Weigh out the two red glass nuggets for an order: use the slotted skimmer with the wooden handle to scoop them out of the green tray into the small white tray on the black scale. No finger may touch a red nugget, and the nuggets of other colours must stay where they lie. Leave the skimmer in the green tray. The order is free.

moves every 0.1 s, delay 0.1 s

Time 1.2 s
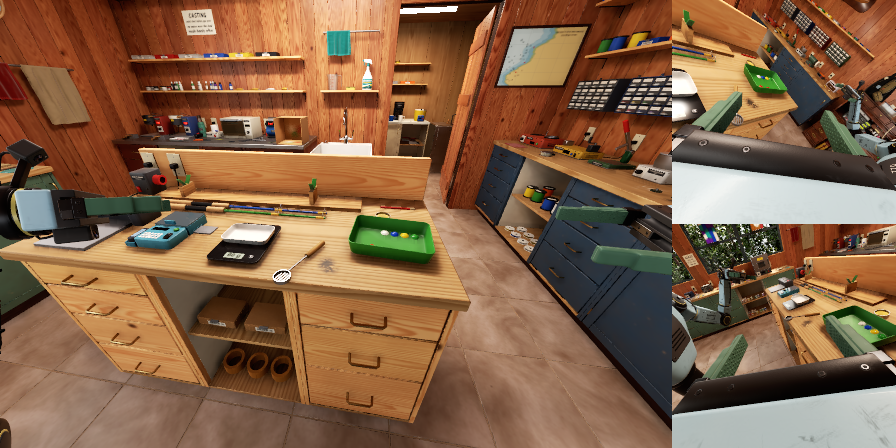C529 R582536320409513540540501592110e622578243 L429533337584515552553461425110e388588268

hold
R500503500 L500503500
R500509500e500509500 L500509500e500509500
R500517500e500518500 L500517500e500518500
R500524500e500523499 L500524500e501523499
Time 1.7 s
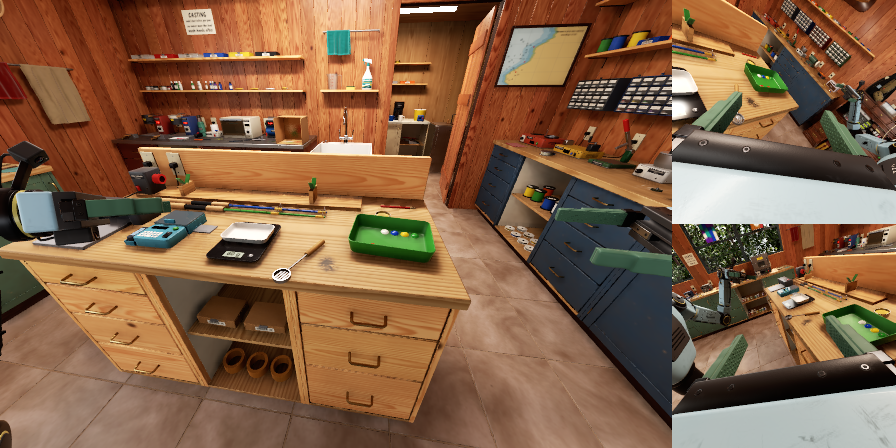C529 R582537320409513540540501592110e622579243 L429533337584515552553461425110e388588268

R500525500e499523499 L500525500e501523498
R500522500e499522500 L500522500e501522499
R500520500e500520500 L500520500e500520500
R500517500e501518501 L500517500e499518501
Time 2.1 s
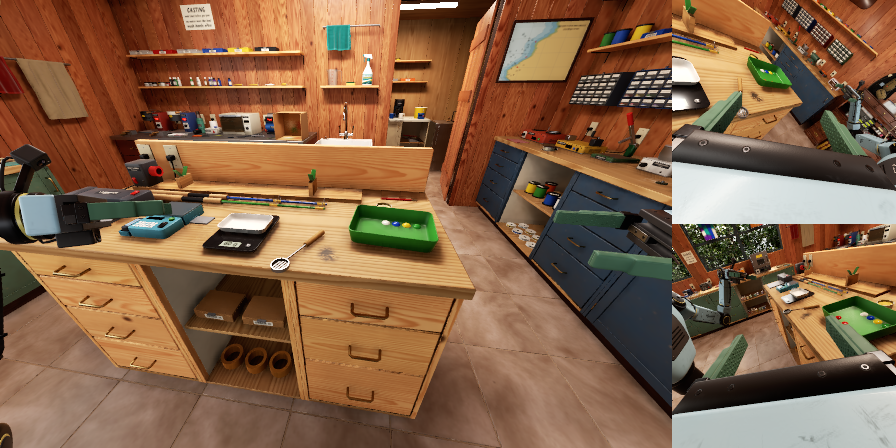C529 R582538320409513540540501592110e622578243 L429534337584515552553461425110e389588268

R500510500e502513502 L500510500e497512503
hold
hold
hold
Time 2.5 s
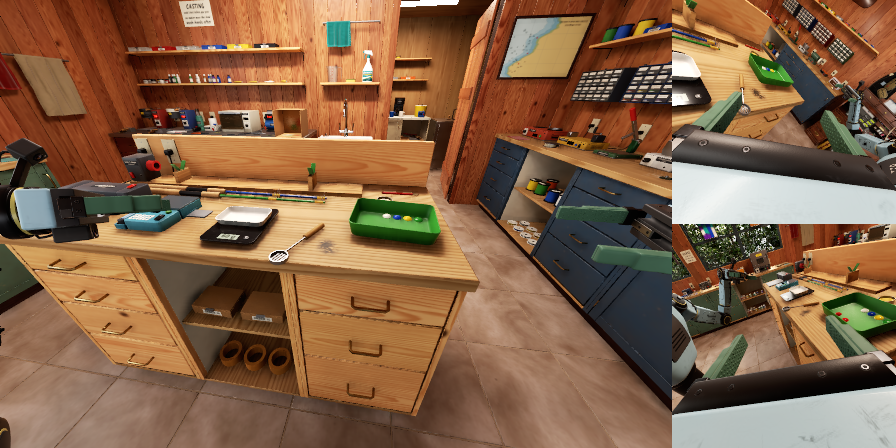C529 R582536320409513540540501592110e622578243 L429532337584515552553461425110e388588268

hold
R500501500500501500460 L501501501500500501460
R501501501498503498460 L508504508498500504460
R503501503496506496460 L515507516496499507460
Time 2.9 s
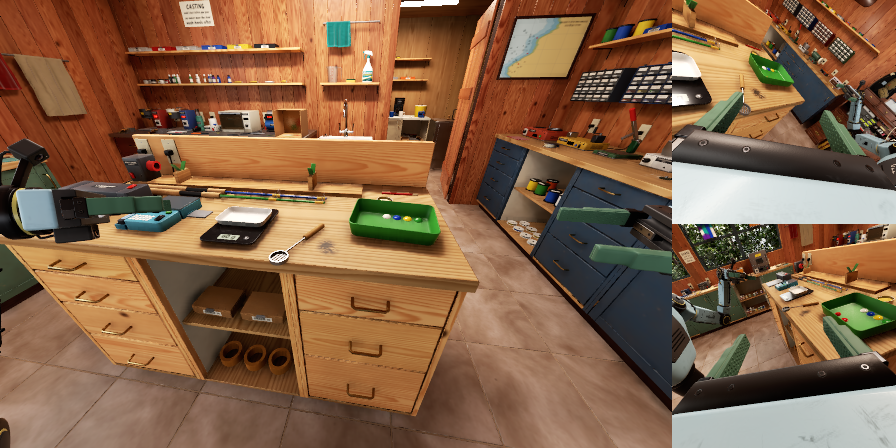C529 R582536320410513541541501591096e622579243 L429533338584517552554461425100e388587268

R505502505494510495460 L523511526494498511460
R506503505492513494460 L528514532493498514465e494474525
R508503505492514493460 L530515534492498516500e499472531
R508503505492514493460 L530516535492498516500e505472535
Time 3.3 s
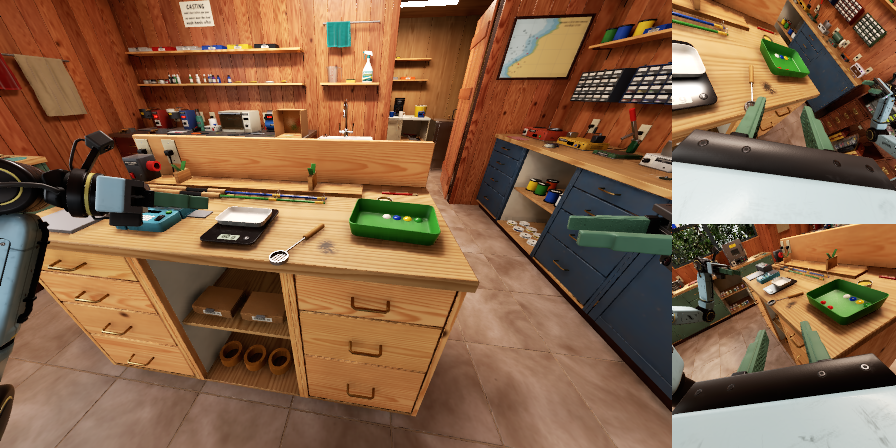C529 R584537322419525553556505583038e626574239 L440538350578536551562465430044e385579276

R507503505492514493469 L529517535492498516500e513475537
R507503504492514493500 L529518534492497516500e521478538
R508503504492513493500 L530520534492497516500e528480538
R509503504491513493500 L530522534492498516500e533481536
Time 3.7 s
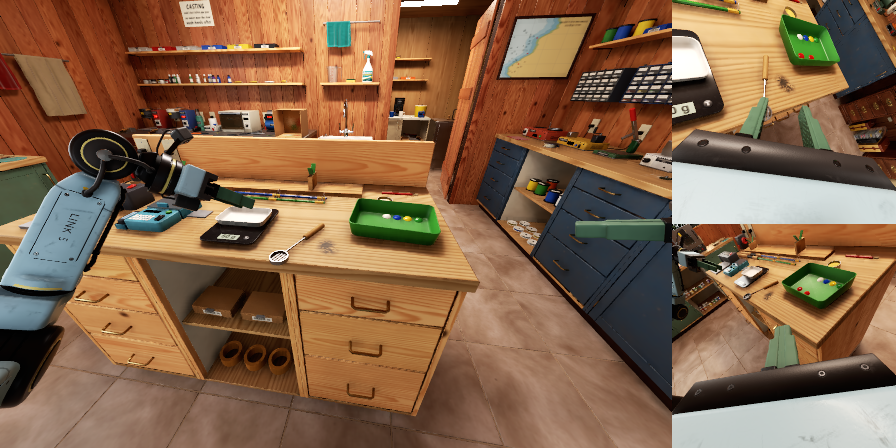C529 R588538324435541564573508568000e632566234 L453545365564560547572473436043e390568292

R508503504491514493500 L530523534492498516500e536481533
R507502504492514493500 L529524533492498516500e539481531
R508503503492513493500 L529526533492498516500
R509503503492513493500 L530527533492498516500
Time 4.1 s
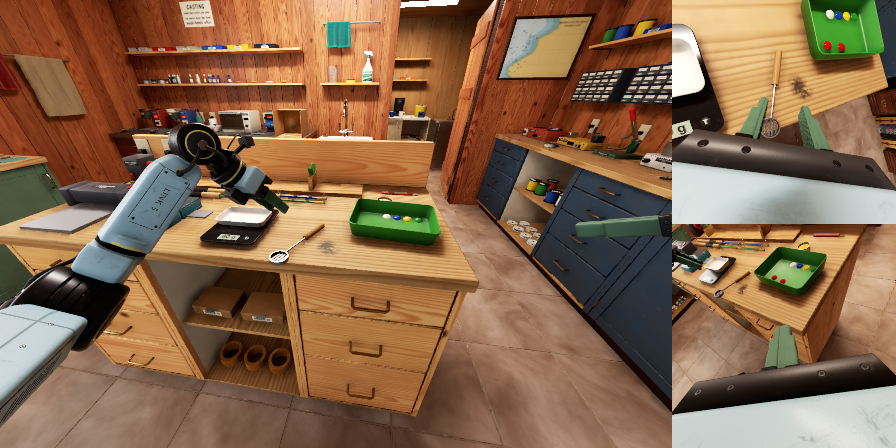C529 R591540326454555570586507551000e636556232 L465555380546579540579484441043e405560306

R508502503491514492500 L530528533492498515500
R508502502492514493500 L529527531493498514500
R507501502494511494500 L524523526494498513500
R505501501495508496500 L519516519496499510500
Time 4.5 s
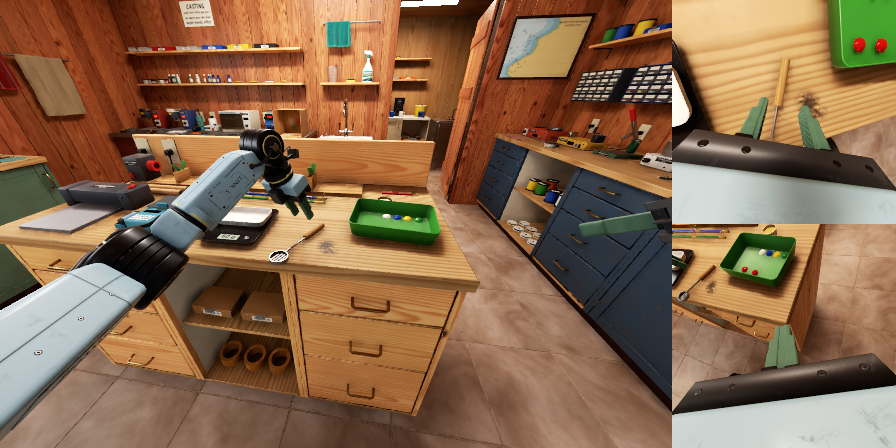C529 R595541327475568569595502532000e637548235 L477567394526592531583495445043e426550316

R502501500497505498500 L511509510498500505500
R500501500 L504504504
hold
hold
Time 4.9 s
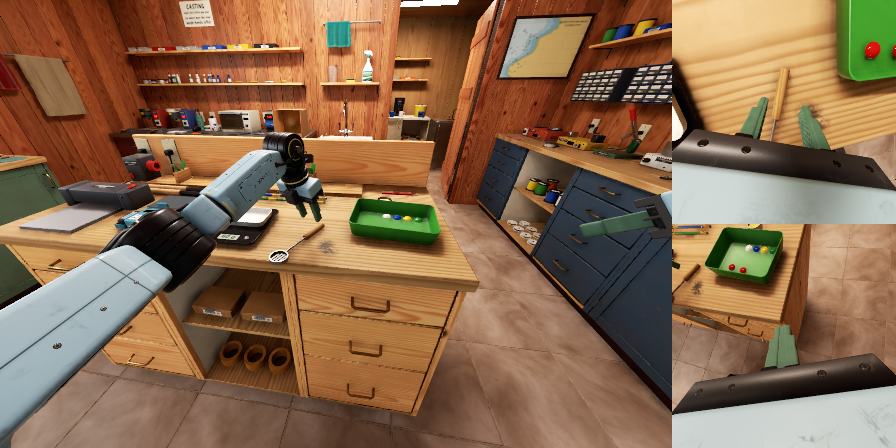C529 R596541327482571568597500526000e636548239 L481570398519594529584500445043e438543319

hold
hold
L499512501500499500500
L499523502
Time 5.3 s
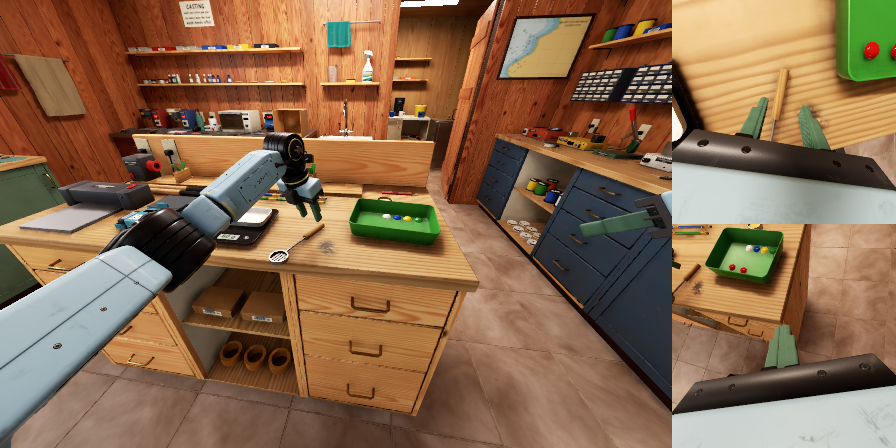C529 R596541327482571568597500526000e636548239 L481570398519594529584500446043e438543319

L498528502
L498525502
L499516501
L500507500
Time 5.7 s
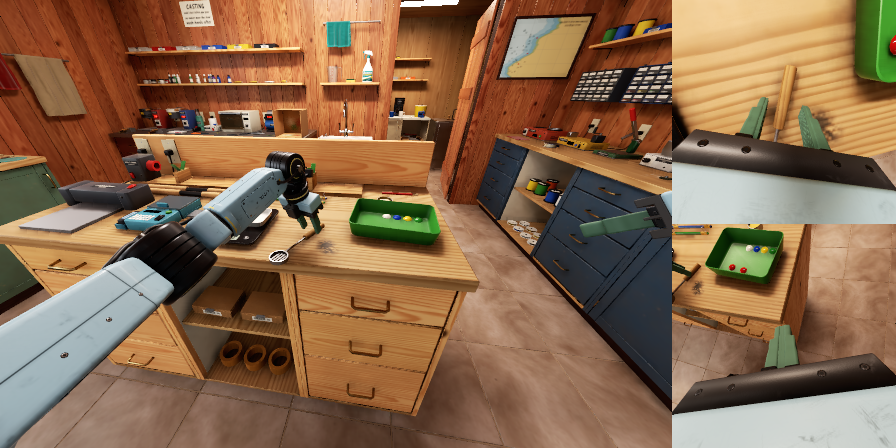C529 R596541327482571568597500526000e636548239 L480581399519594529584500446043e437549318

hold
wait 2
L500502500
L500505500
L500506500
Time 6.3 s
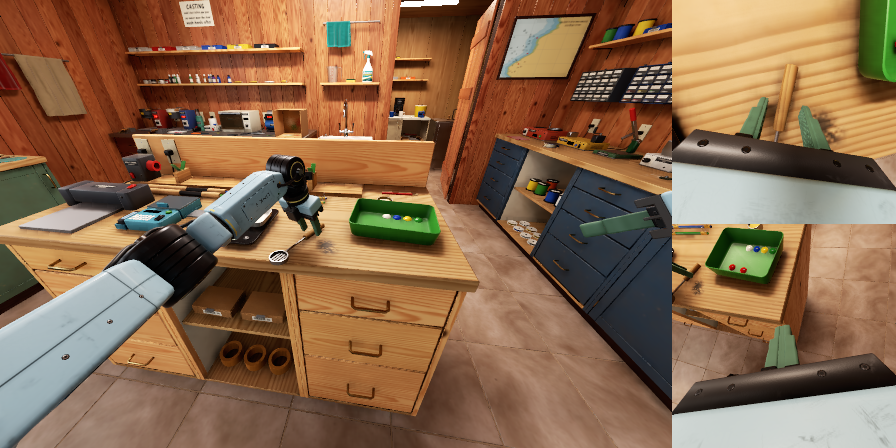C529 R596541327482571568597500526000e636548239 L480582399519594529584500446043e437550317

L499506500500500501492
L499506500
L500506500
L501506500
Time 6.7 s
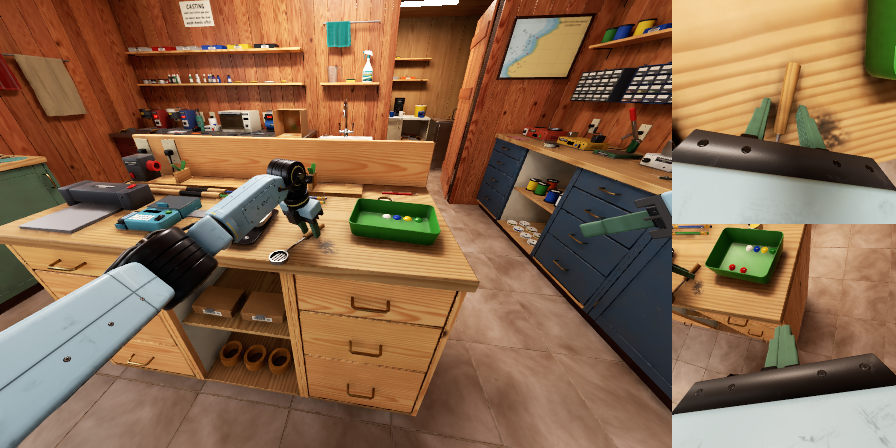C529 R596541327482571568597500526000e636548239 L480585399518594529584501446035e437551317

L500500500
hold
hold
hold
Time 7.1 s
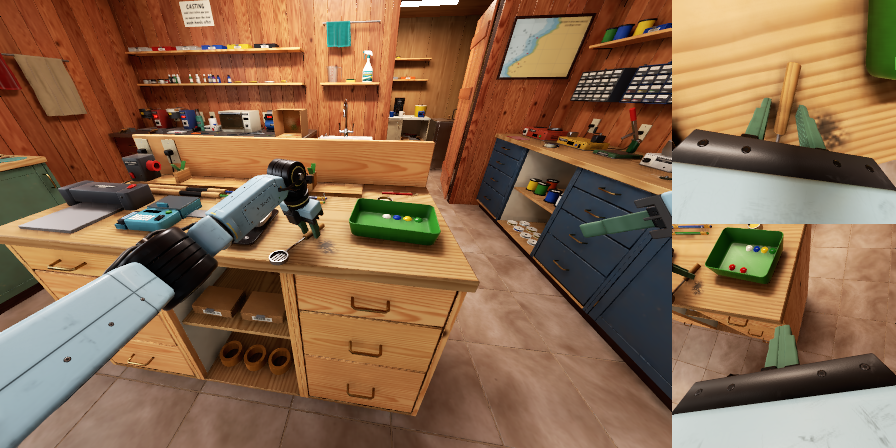C529 R596541327482571568597500526000e636548239 L480585399518594529584501446035e437551317

hold
hold
L501500500500500499464
hold
hold
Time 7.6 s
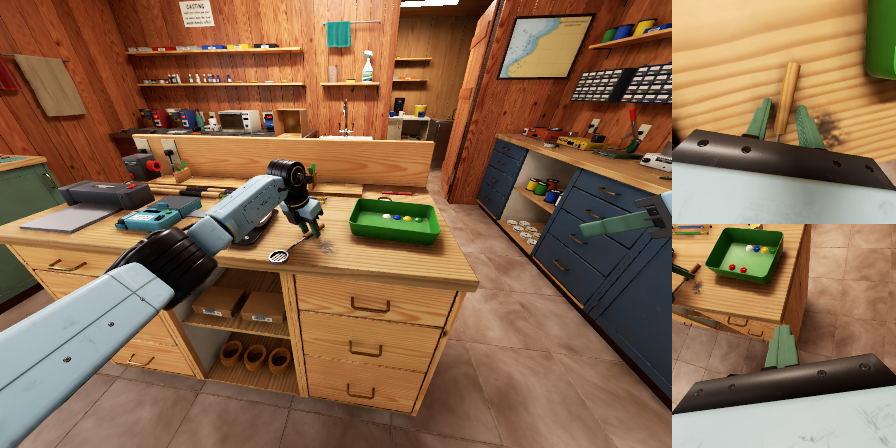C529 R596541327482571568597500526000e636548239 L480585399519594529584500446027e437551317

hold
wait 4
L500494499500502500500
L501488497500504500500
L502483493500509500500
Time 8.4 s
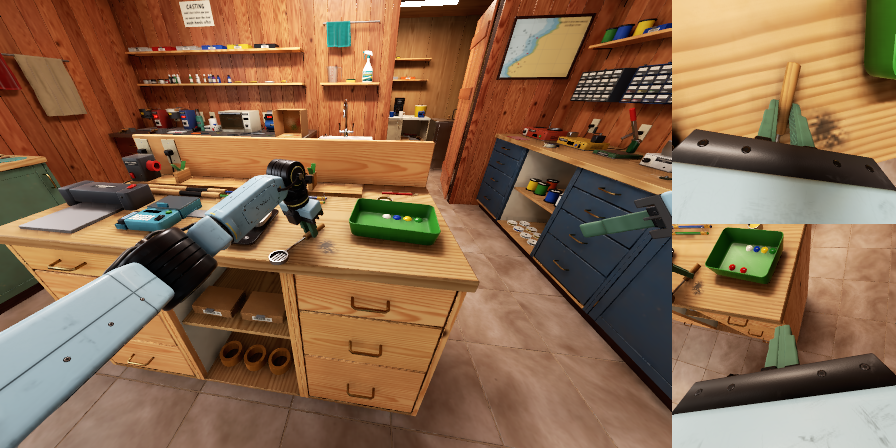C529 R596541327482571568597500526000e636548239 L480584399519594529584500445016e437550317

L504483489500514500500
L504485488500517500500
L504489488500518500500
L504493488500519499500
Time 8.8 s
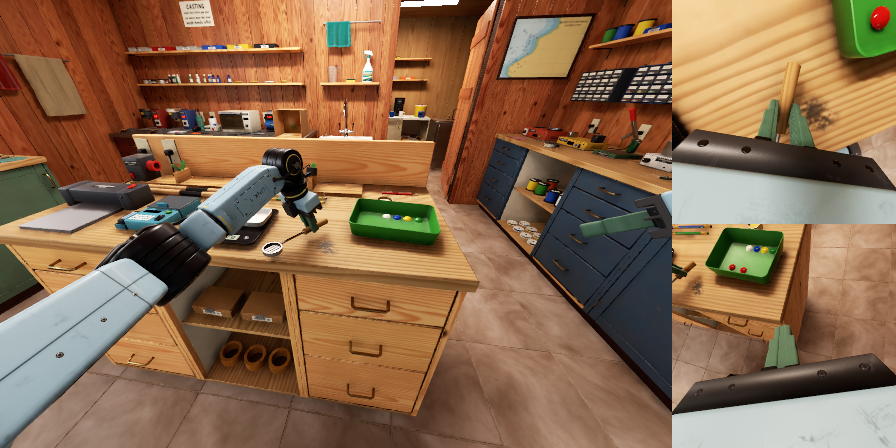C529 R596541327482571568597500526000e636548239 L482577394524594524569500428016e434548317

L504497488500519499500
L503499489500518500500
L503499489500518500500
L503498489500518499500
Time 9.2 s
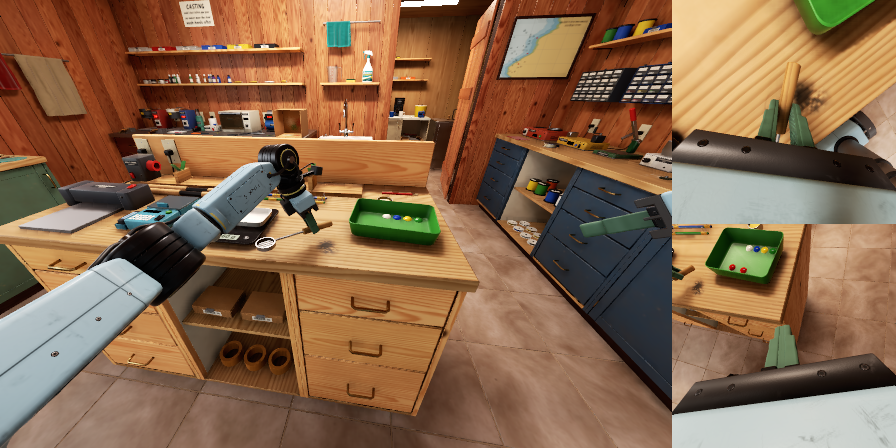C529 R596541327482571568597500526000e636548239 L483576389530594516546500411016e432549317

L503499489500518499500
L503499489500518500500
L503499489500518500500
L503499490500518499500
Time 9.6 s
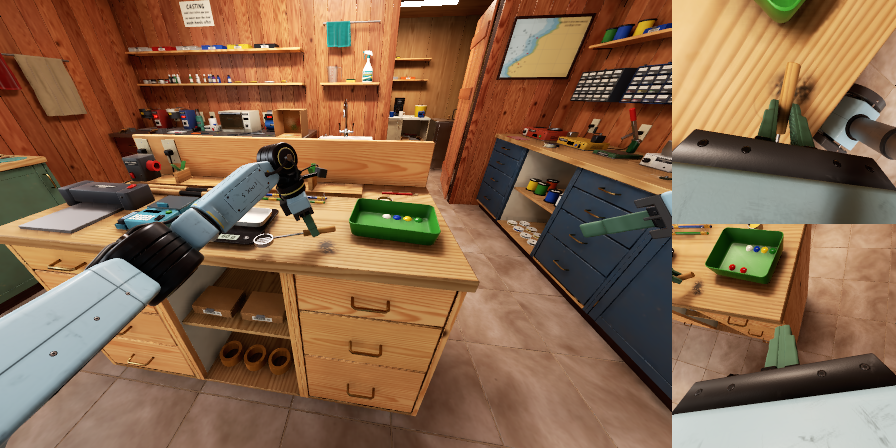C529 R596541327482571568597500526000e636548239 L485576385533594508524500403016e432548317

L503500490500518499500
L503501491500518500500
L503501492500518500500
L503500492500518500500
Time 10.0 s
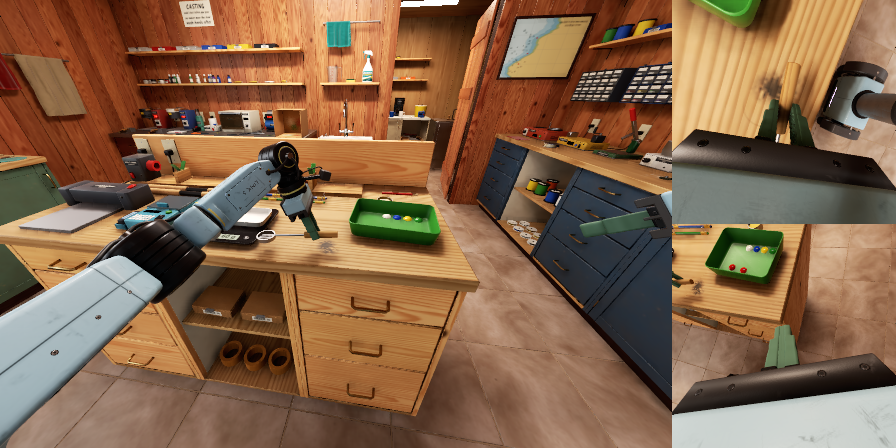C529 R596541327482571568597500526000e636548239 L486576380534594498496500400016e433547318

L502500491500518500500
L502501491500518500500
L502502492500518499500
L502503493500518499500
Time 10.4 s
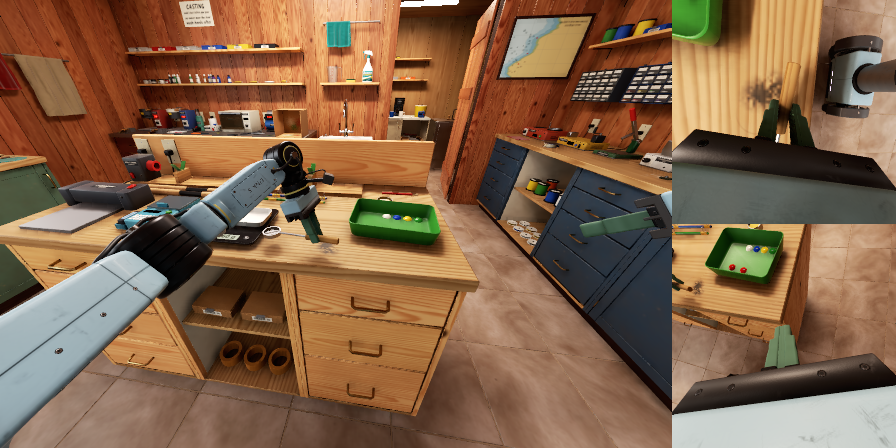C529 R596541327482571568597500526000e636548239 L487576377532594489469499405016e436545318

L502505493500517500500
L501507494501516500500
L501510495501515499500
L501512496500513500500
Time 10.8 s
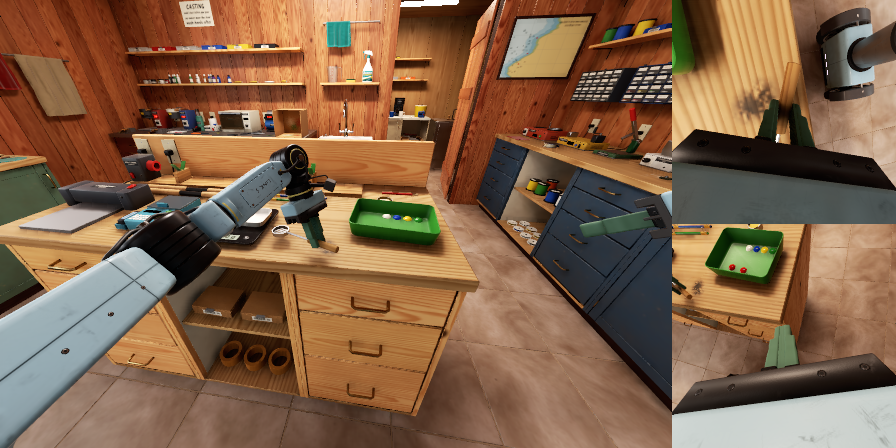C529 R596541327482571568597500526000e636548239 L488579373528594480442500418016e440545318

L501512497500510500500
L500510498500506500500
L500509499500503500525
L500505500
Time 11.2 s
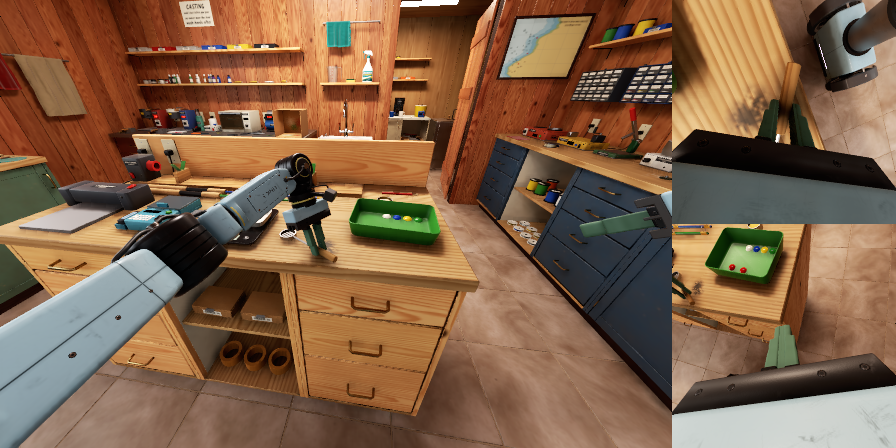C529 R596541327482571568597500526000e636548239 L488583372525594476432499426016e442545318

hold
hold
hold
hold
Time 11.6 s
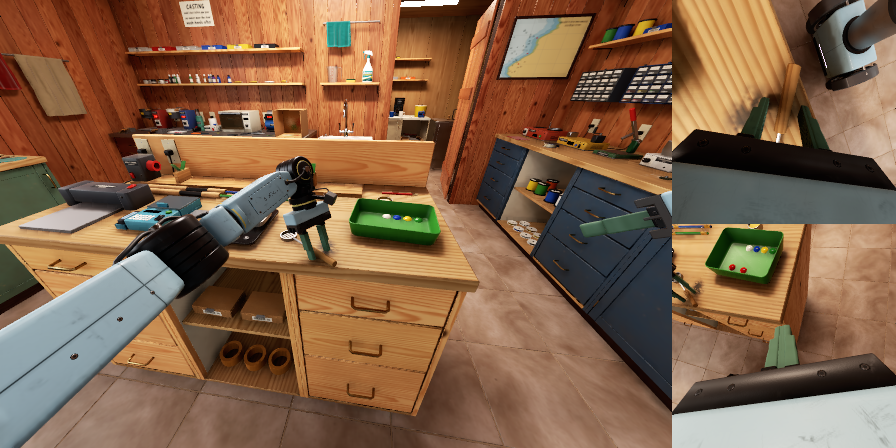C529 R596541327482571568597500526000e636548239 L488585372525594476432500427041e442546318

L499495501504500504500
L498489502508500508500
L498485502510500511500e496498500
L498486502512500513500e495494501
